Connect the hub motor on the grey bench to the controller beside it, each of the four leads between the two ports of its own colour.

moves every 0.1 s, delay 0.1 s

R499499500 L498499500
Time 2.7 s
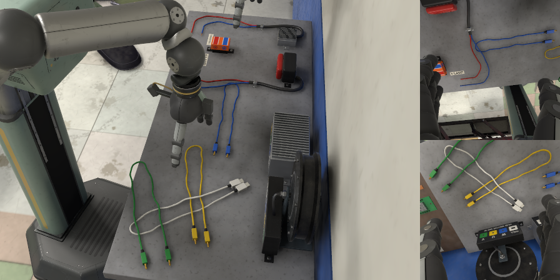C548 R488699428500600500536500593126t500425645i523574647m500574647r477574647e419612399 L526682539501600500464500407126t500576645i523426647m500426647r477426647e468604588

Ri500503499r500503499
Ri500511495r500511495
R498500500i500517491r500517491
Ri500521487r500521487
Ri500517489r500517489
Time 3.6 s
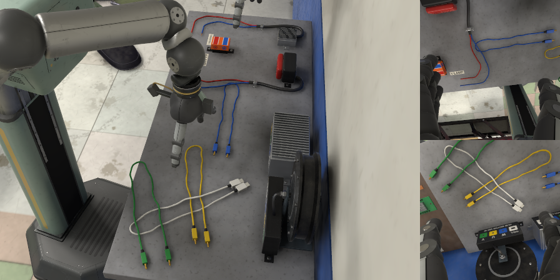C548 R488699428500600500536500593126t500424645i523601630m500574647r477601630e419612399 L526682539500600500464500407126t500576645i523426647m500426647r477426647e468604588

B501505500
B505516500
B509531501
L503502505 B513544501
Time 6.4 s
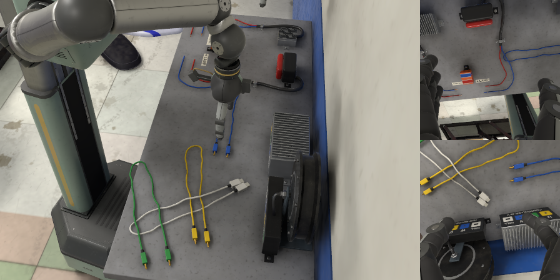C548 R511709454502600500524500597088t500443645i523603629m500549646r477603629e442616424 L547682568500600500465500406126t500576645i523426647m500426647r477426647e488604616

R502523494499488498500t500508500m500489500
R502525494499487498500t500509500m500488500
R502524494500487498500t500509499m500488500
R502524493500487498500t500509499m500488500e506518492
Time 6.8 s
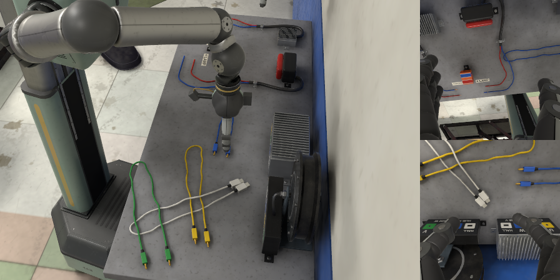C548 R512719451504600499506500600067t500451645i523603629m500536646r477603629e444620422 L547682568500600500465500406126t500576645i523426647m500426647r477426647e488604616

R502524493500486498500t500509500m500488500e505519491
R502524493500486498500t500509500m500495500e505521491
R502524493500486498500t500510500m500495500e504521491
R501525493500486498500t500511500e505520493
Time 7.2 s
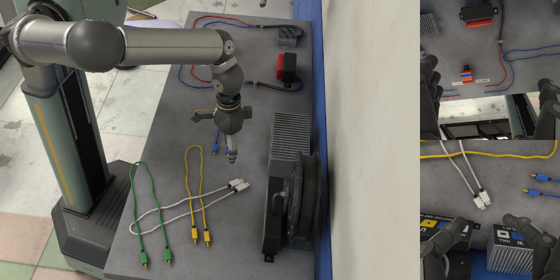C548 R514730448506600500485501599047t500460645i523603629m500525647r477603629e446628418 L547682568500600500465500406126t500576645i523426647m500426647r477426647e488604616

R502525493501486498500t500512500
R503523493501487498500t500512500e504519494
R502523493500488498500t500510498i500498501m500483495r500498501e504522494
R502522493500489499500t500501500i500499500m500499500r500499500e504519496
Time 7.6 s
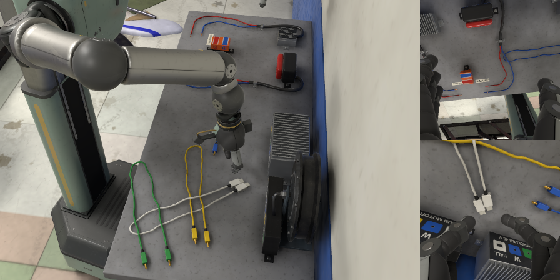C548 R516741445508600503465500594031t500473645i523603629m500522646r477603629e447636415 L547682568500600500465500406126t500576645i523426647m500426647r477426647e488604616

R503518492500491499500t500501500
R503515493500493499500t500501501i500502499m500508502r500502499
R503513493500495499500i500501500r500501500e502514497
R502512493501495499500e502518496
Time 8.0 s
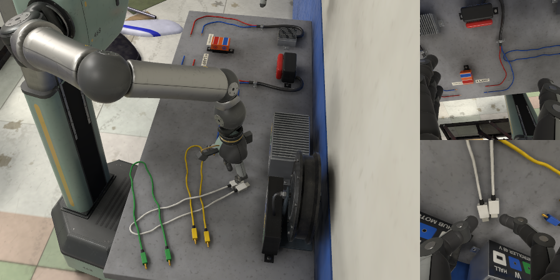C548 R518749442509600504453501588028t500476645i523603629m500521646r477603629e449644413 L547682568500600500465500406126t500576645i523426647m500426647r477426647e488604616

R502508494501496499500
R501505496
R501503496500499500500
R500503497500499500500
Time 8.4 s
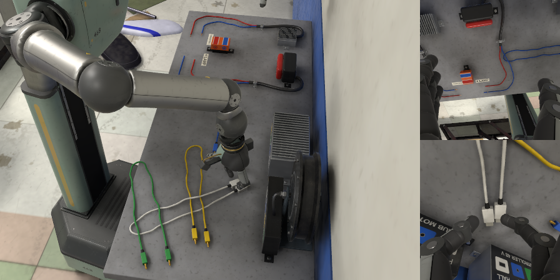C548 R519752439509599505449500586028t500476645i523602629m500522646r477602629e449647412 L547682567500600500465500406126t500576645i523426647m500426647r477426647e488604616

R500501499
hold
hold
R499499500
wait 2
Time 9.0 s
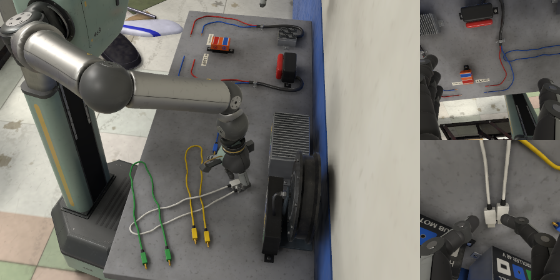C548 R519753439509599505449500586028t500476645i523602630m500522646r477602630e449647412 L547682568500600500465500406126t500576645i523426647m500426647r477426647e488604616

R498499500
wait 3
R500499501
R502500502
R505502504
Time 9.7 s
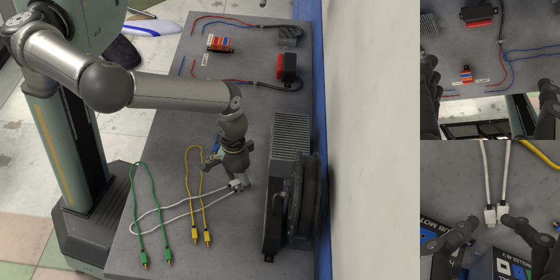C548 R519753439509599505449500586028t500476645i523602630m500522646r477602630e449647412 L547682567500600500465500406126t500576645i523426647m500426647r477426647e488604616

R507503505
R510504507
R512506508499499499500
R513507508
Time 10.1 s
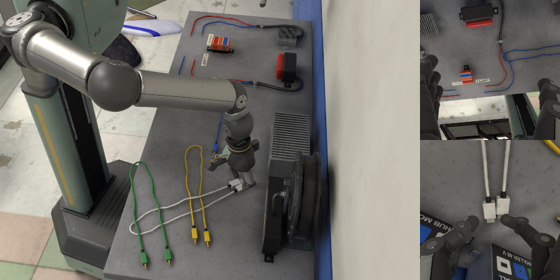C548 R523755442509599505449500586028t500476645i523602630m500522646r477602630e452649415 L547682567500600500465500406126t500576645i523426647m500426647r477426647e488604616

R513507508
R512508507
R508510506
R499509500500500500500
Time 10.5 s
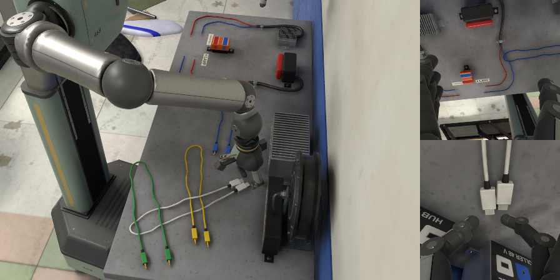C548 R529759445510599504448501585028t500476645i523602630m500522646r477602630e457652420 L547682568500600500465500406126t500576645i523426647m500426647r477426647e488604616

R491508495
R485504492
R484501491
R485500492
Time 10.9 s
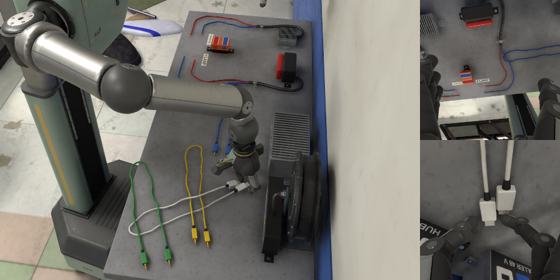C548 R526762443510599504448501585028t500476645i523602630m500522646r477602630e457654419 L547682568500600500465500406126t500576645i523426647m500426647r477426647e488604616

R488500494
R492501496
R495501498
hold
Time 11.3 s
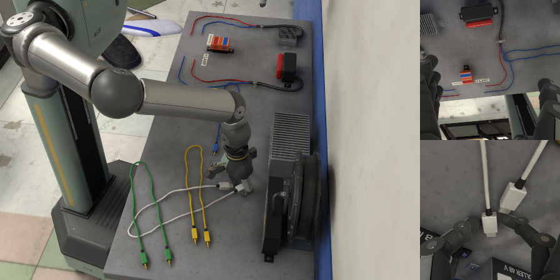C548 R522762441510599505448501585028t500476645i523602630m500522646r477602630e453653415 L547682568500600500465500406126t500576645i523426647m500426647r477426647e488604616

R498500499
hold
hold
Rt500502500m500499501
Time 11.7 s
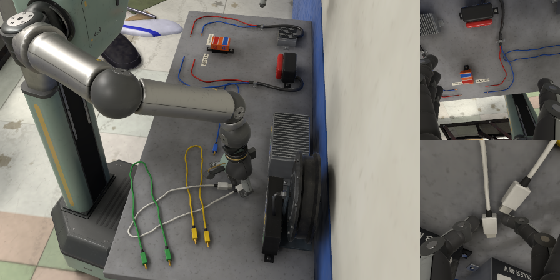C548 R522762440510599504448501585028t500477645i523602630m500522646r477602630e453653415 L547682568500600500465500406126t500576645i523426647m500426647r477426647e488604616

Rt500505500m500496500
Rm500495500
R499501500t500505500m500495500
Rt500505500m500495500
Rt500505500m500495500
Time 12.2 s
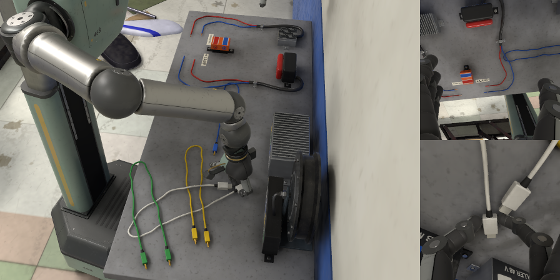C548 R522762440510599504448501585020t500480645i523602630m500518646r477602630e453653415 L547682568500600500465500406126t500576645i523426647m500426647r477426647e488604616

Rt500501500m500499500
Rt500516493i500499501m500476489r500499501
Rt500531482i500496503m500456470r500496503
Rt500540471i500493506m500447452r500493506
Rt500539473i500494505m500448454r500494505
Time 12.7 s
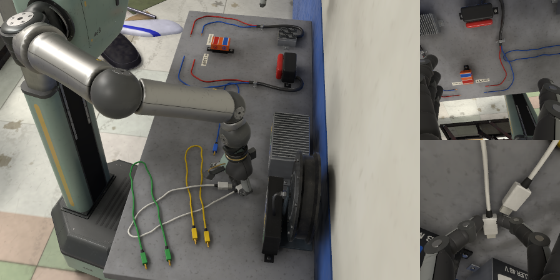C548 R522762440510599504448501585013t500483644i523601631m500515646r477601631e453653415 L547682568500600500465500406126t500576645i523426647m500426647r477426647e488604616

Ri500494505m500447454r500494505
Rt500537475i500493505r500493505
Ri500494504r500494504
hold
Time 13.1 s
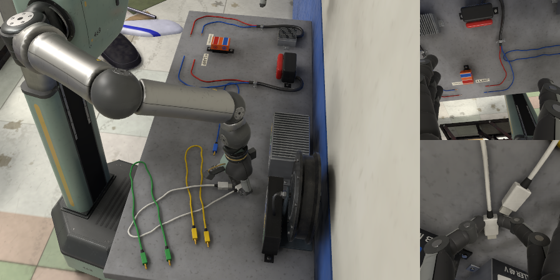C548 R521762440510599504448501585012t500485643i523593637m500515646r477593637e453653415 L547682568500600500465500406126t500576645i523426647m500426647r477426647e488604616

Ri500496503r500496503
Ri500495503r500495503
hold
Ri500499500r500499500
Ri500508494r500508494
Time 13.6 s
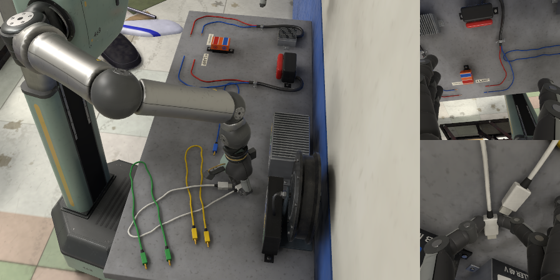C548 R521762440510599505448501585012t500485643i523585642m500515646r477585642e453653415 L547682568500600500465500406126t500576645i523426647m500426647r477426647e488604616

Ri500518486r500518486
Ri500517487r500517487
hold
hold
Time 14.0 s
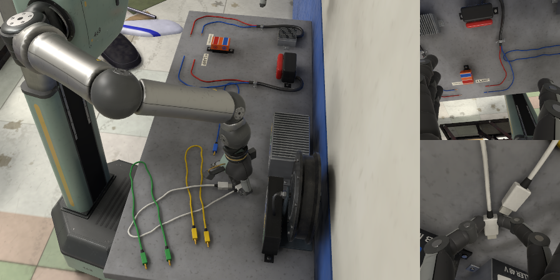C548 R521762440510599505448501585012t500485643i523601630m500515646r477601630e453653415 L547682568500600500465500406126t500576645i523426647m500426647r477426647e488604616

hold
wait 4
R499495500
R499490499500501500500
R500485498500507500500
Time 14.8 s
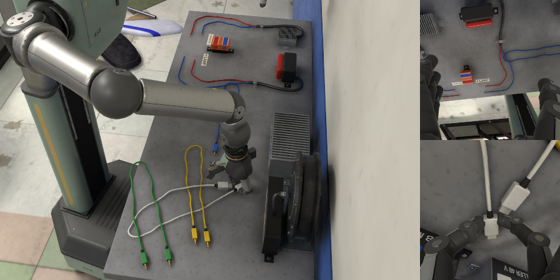C548 R521761440509599505448501586012t500485643i523603628m500515646r477603628e453653415 L547682567500600500465500406126t500576645i523426647m500426647r477426647e488604616

R501483498501513500500
R501483497502520500500
R501485496502526501500e498496499
R502489492502529501500
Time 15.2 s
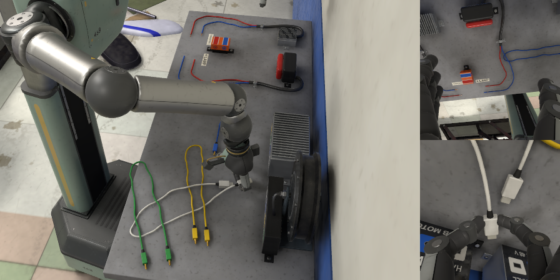C548 R522755439510599504469499595012t500485643i523604628m500515646r477604628e451651413 L547682568500600500465500406126t500576645i523426647m500426647r477426647e488604616

R504493490502528500500
R505499487502524500500
R506504488502517500500
R507506491501509500500
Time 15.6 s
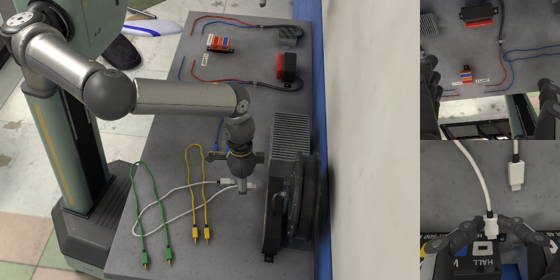C548 R524753434511599504507496600012t500485643i523604628m500515646r477604628e450652412 L547682568500600500465500406126t500576645i523426647m500426647r477426647e488604616

R507505495
R504502498
R501500500
hold
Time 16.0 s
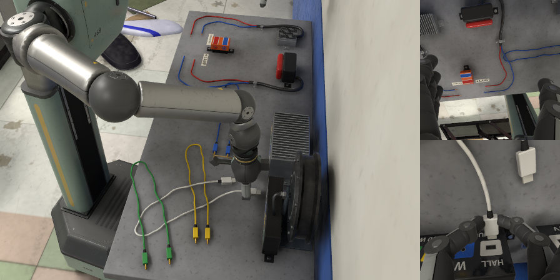C548 R527755432511599504512495599012t500485643i523604628m500515646r477604628e452654413 L547682568500600500465500406126t500576645i523426647m500426647r477426647e488604616

hold
R504497497501501499500
R508495495502501498500
R508496496
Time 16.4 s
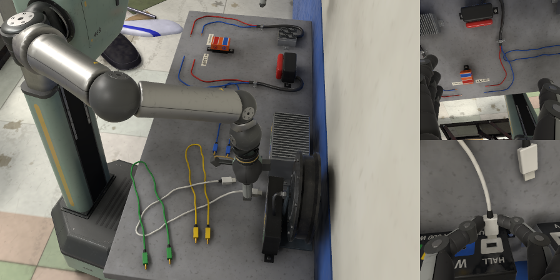C548 R529754432512599504513494599012t500485643i523604628m500515646r477604628e452655414 L547682568500600500465500406126t500576645i523426647m500426647r477426647e488604616

R506498498
R504499500
R502499500
R501499500
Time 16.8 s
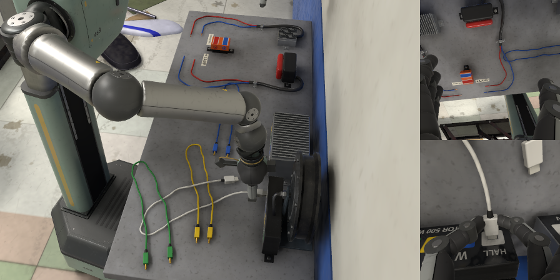C548 R531754431513599505513493599012t500485643i523604628m500515646r477604628e453655415 L547682568500600500465500406126t500576645i523426647m500426647r477426647e488604616

hold
hold
hold
R498499500
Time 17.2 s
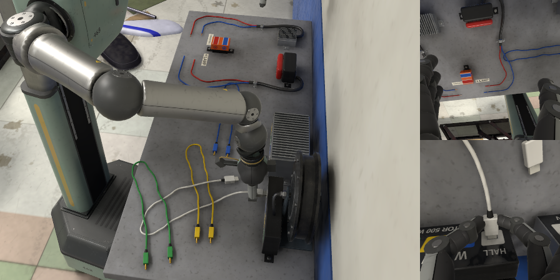C548 R531754431513599505513493599012t500485643i523604628m500515646r477604628e453655415 L547682567500600500465500406126t500576645i523426647m500426647r477426647e488604616

R496499500
R496500501
hold
R499499501
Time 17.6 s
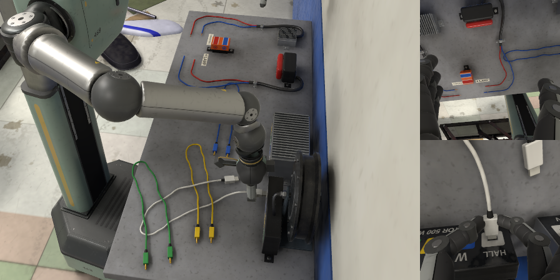C548 R531754431513599505513493599012t500485643i523604628m500515646r477604628e453655414 L547682567500600500465500406126t500576645i523426647m500426647r477426647e488604616

R500499500
R502499500
R502499500
R501499500
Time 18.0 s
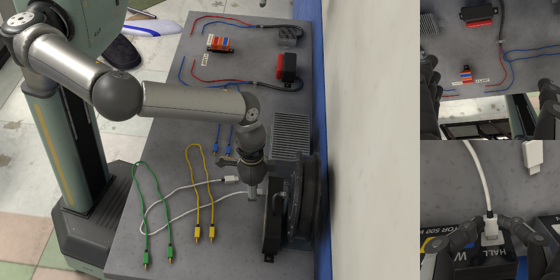C548 R531754431513599505513493599012t500485643i523604628m500515646r477604628e453655415 L547682568500600500465500406126t500576645i523426647m500426647r477426647e488604616

hold
hold
R500499500
R503499500500499500500
R505499499500498500500
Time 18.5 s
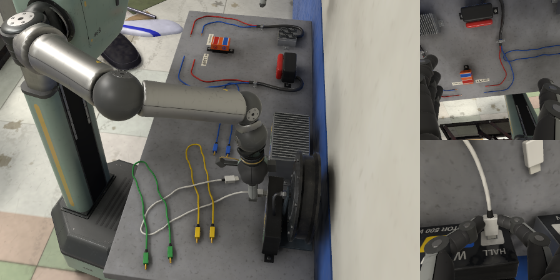C548 R532754431512599505512493599012t500485643i523604628m500515646r477604628e454655416 L547682567500600500465500406126t500576645i523426647m500426647r477426647e488604616

R506499499500498499500
R506499499500498499500
R507498499
R509498499
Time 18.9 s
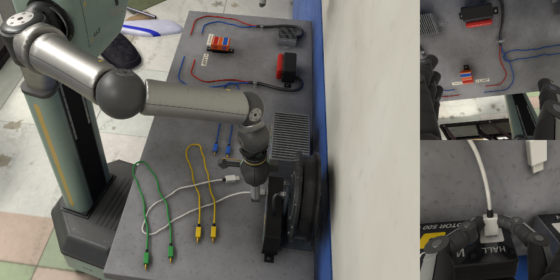C548 R533754431512599506510493599012t500485643i523604628m500515646r477604628e455655417 L546682567501600500465500406126t500576645i523426647m500426647r477426647e488604616

R508499499
R510499499
R512499498
R512499498
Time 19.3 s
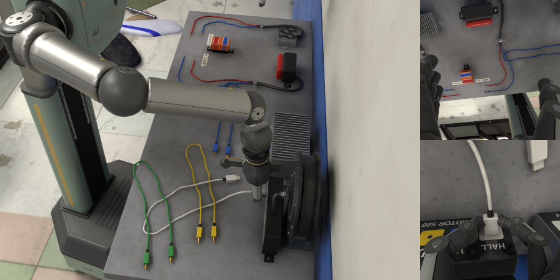C548 R534754431511599506509493599012t500485643i523604628m500515646r477604628e456656418 L546682568501600500465500406126t500576645i523426647m500426647r477426647e488604616

R512499498
hold
Rr500499501
hold
R507499499
R499500500
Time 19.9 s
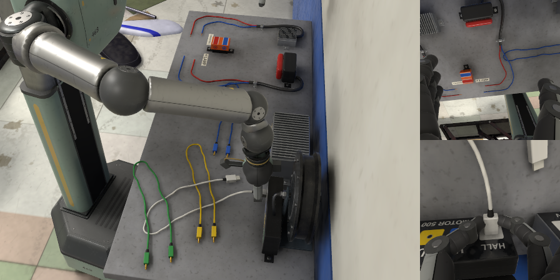C548 R534754431511599506509493599012t500486643i523604628m500515646r477604628e457656419 L546682567501600500465500406126t500576645i523426647m500426647r477426647e489604615

R496500501
R497500501r500500499
hold
R498499501500500500500r500501499
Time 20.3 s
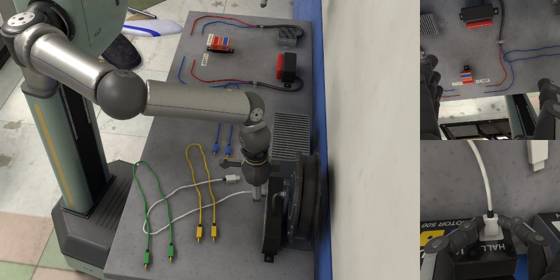C548 R534754431513599506509493599012t500485643i523604628m500515646r477603629e455655416 L547683567500600500465500406126t500576645i523426647m500426647r477426647e488604616

hold
Rt500535477m500448457
Rt500519491m500470484r500499501
R499500500t500499500m500499500
